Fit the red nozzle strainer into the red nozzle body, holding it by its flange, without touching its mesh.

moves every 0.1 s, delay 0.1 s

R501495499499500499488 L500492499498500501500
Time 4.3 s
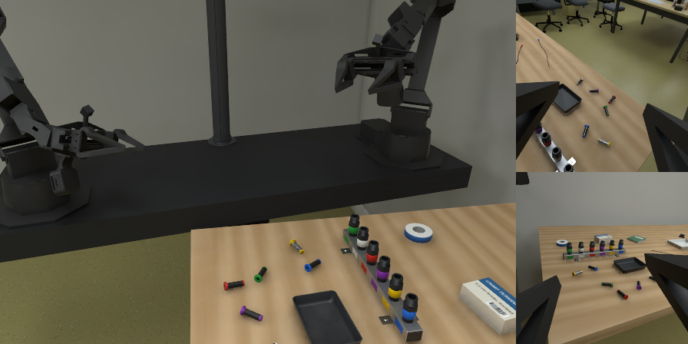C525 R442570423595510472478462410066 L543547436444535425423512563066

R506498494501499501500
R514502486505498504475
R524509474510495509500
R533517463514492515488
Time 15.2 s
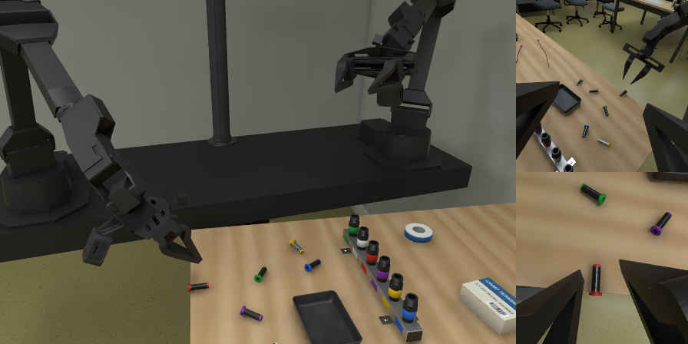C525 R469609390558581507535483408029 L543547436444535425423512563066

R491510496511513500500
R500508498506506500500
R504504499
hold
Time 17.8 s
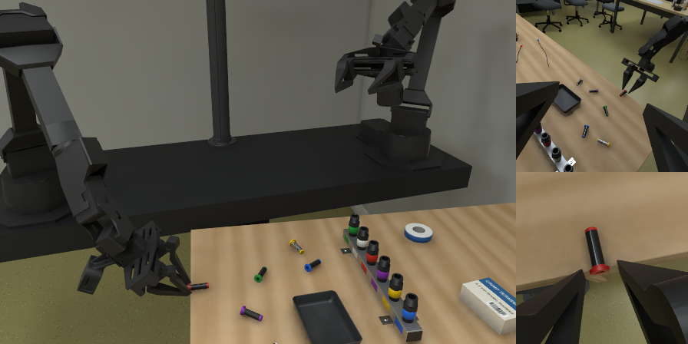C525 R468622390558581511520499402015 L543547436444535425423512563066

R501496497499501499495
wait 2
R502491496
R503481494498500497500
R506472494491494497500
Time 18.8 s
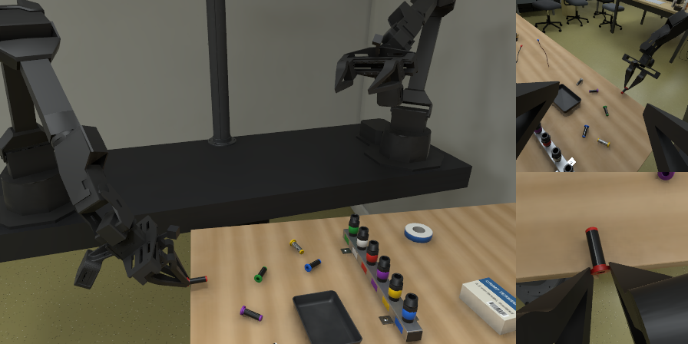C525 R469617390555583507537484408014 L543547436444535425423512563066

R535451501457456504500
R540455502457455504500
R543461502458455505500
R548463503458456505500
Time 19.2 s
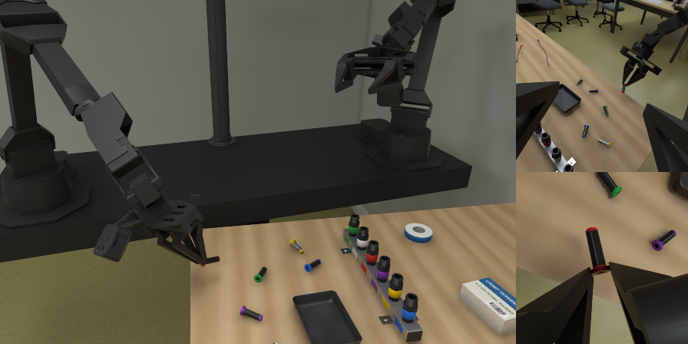C525 R478607391548588496575457449014 L543547436444535425423512563066

R553463505458458504500
R558464507458459503500
R562466509459460503500
R566466510459461502500
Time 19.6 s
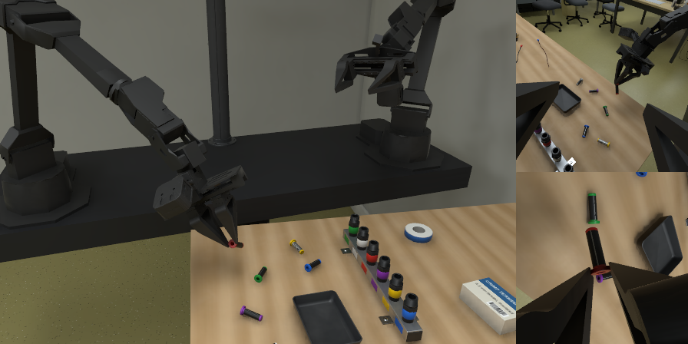C525 R492599393547586479588454509014 L543547436444535425423512563066

R570466511460463501500
R574467513461466499500
R577468514463468498500
R580470515465471497500
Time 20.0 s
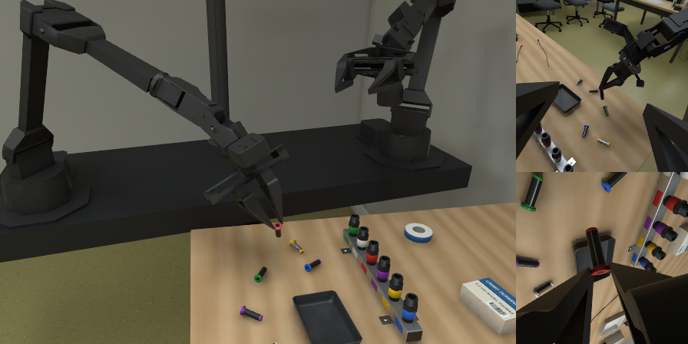C525 R512593397555576466576471559014 L543547436444535425423512563066

R581473515467474495500
R578478514471479493500
R571483513477484492500
R560486511483489492500
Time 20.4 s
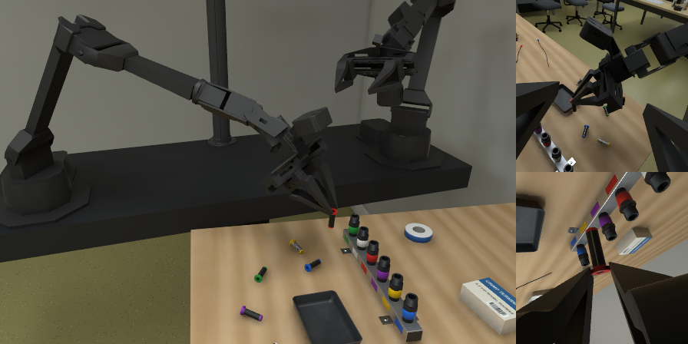C525 R536589401567562459556494583014 L543547436444535425423512563066

R546487508489493492500
R531488504
R518490500498498495500
R510490498
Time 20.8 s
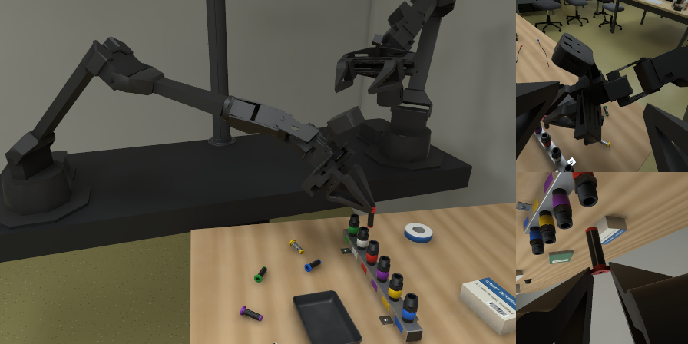C525 R549591403572554458550501587014 L543547436444535425423512563066

R506488499500500497500
hold
hold
hold
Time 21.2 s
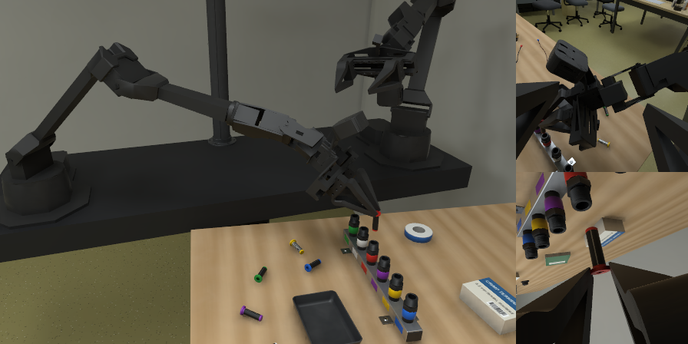C525 R550592403572555458550500587014 L543547436444535425423512563066

R503491497499501496500
R503497497499502496500
R503499497499502497500
R502500499
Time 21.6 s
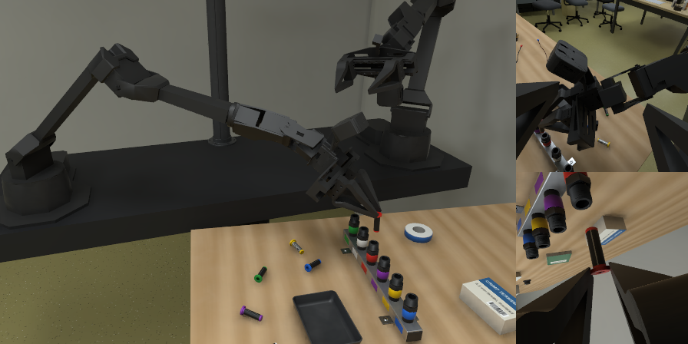C525 R550593402572554457552499586014 L543547436444535425423512563066

hold
R502493501
hold
hold
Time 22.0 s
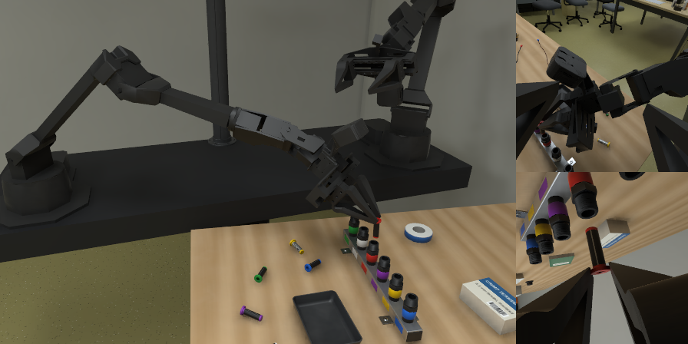C525 R550595402572554456552500585014 L543547436444535425423512563066

R503491502500499499500
R503491502
R503493502
R504492501
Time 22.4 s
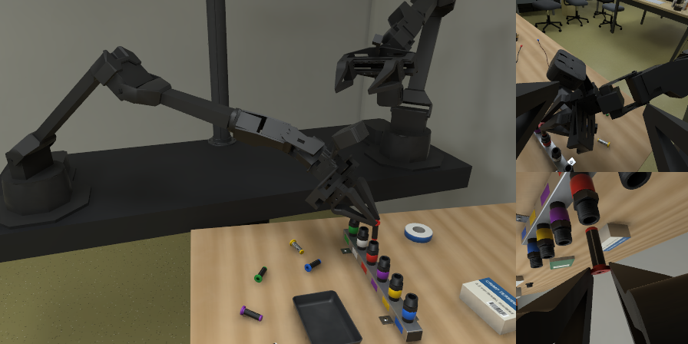C525 R549597402571555457552500586014 L543547436444535425423512563066

R504493501500500498500
R504494501500499499500
R504493501
R504492500
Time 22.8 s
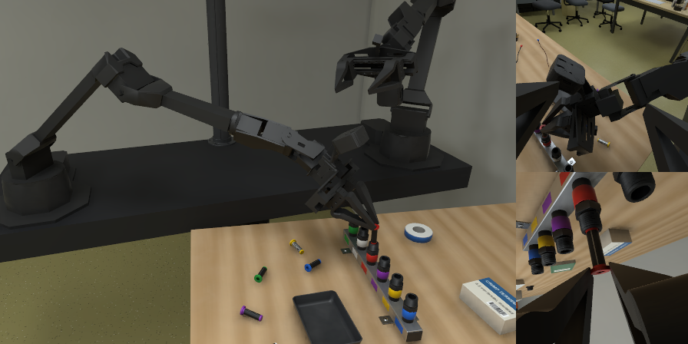C525 R549599402571556457551501586014 L543547436444535425423512563066

hold
hold
R504486499499500497500
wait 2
R504489499
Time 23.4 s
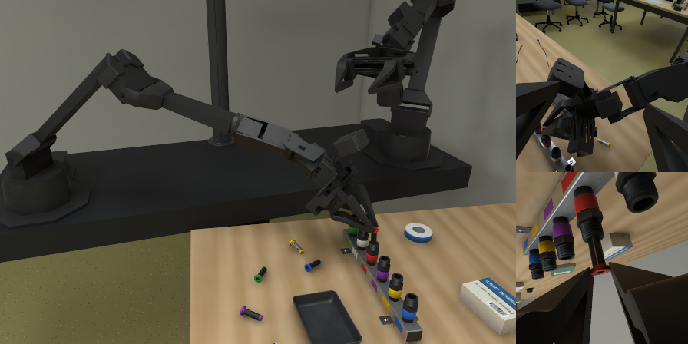C525 R549600402570557457551501586014 L543547436444535425423512563066

R504492499500501496500
R504495499
R504497499
R504499499499500498500
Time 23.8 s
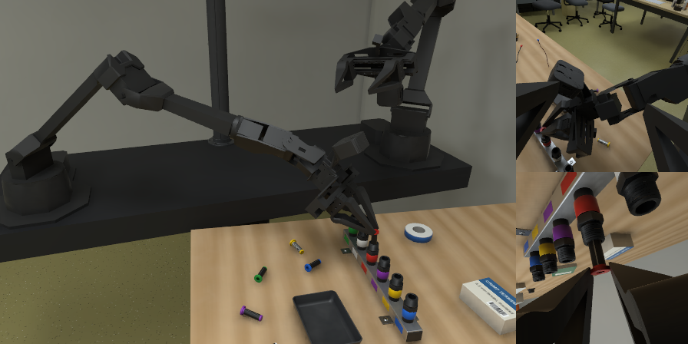C525 R550601402571556457553500585014 L543547436444535425423512563066

R504501499
R504499500
R505495500
hold
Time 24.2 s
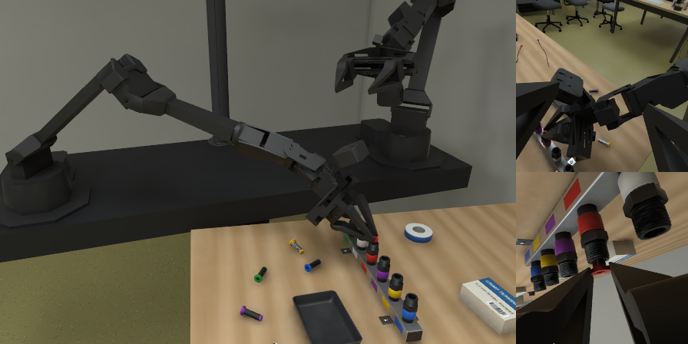C525 R550605402570557456553500585014 L543547436444535425423512563066

hold
R504479499499500496500
hold
hold
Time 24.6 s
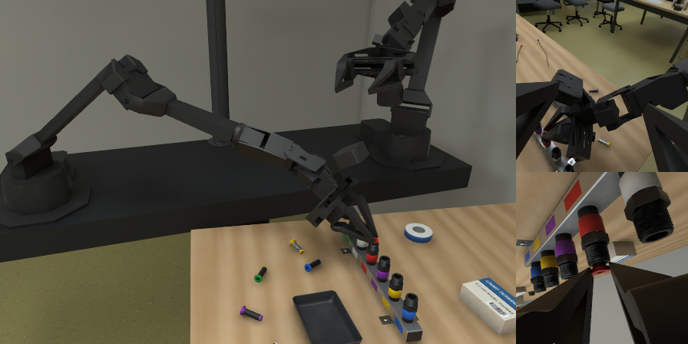C525 R550605402570556456553501585014 L543547436444535425423512563066

hold
R504480500499500496518
hold
hold
R504480500
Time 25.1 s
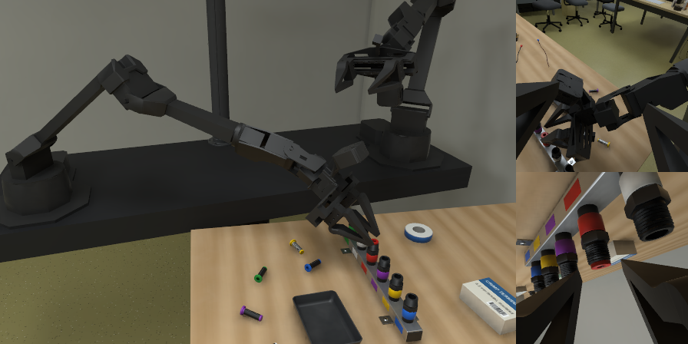C525 R550605401570556456553500585032 L543547436444535425423512563066

R504479500
R503470501
R502457502499499494500
R496442507
R489428513499498493500
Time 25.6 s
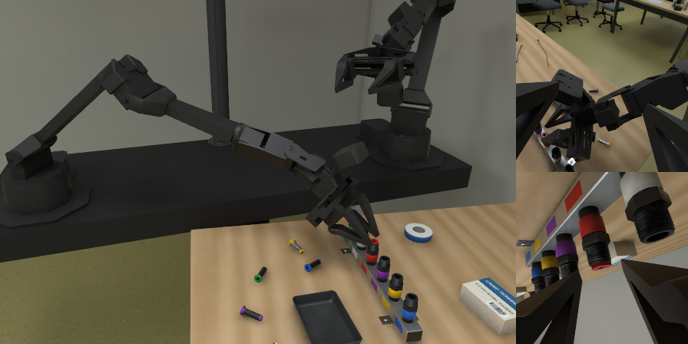C525 R549604402570557456553501585032 L543547436444535425423512563066

R481422520499497494500
R474425525
R476436525499496496500
R481449520
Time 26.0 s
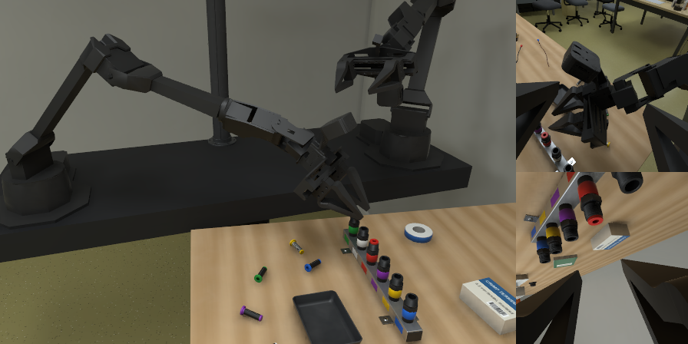C525 R542589406571555457551500586032 L543547436444535425423512563066

R489461512
hold
R499472504
hold
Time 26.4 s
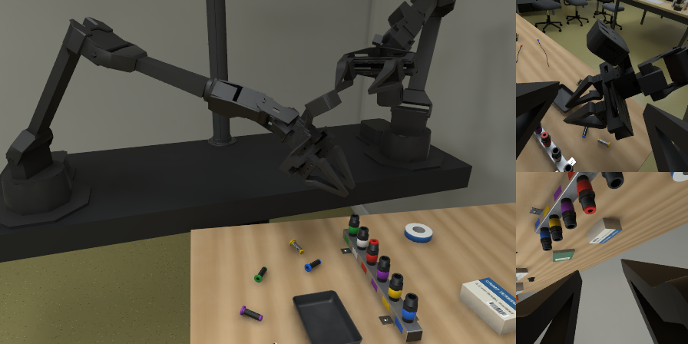C525 R538585409572556458550500587032 L543547436444535425423512563066

hold
hold
hold
hold
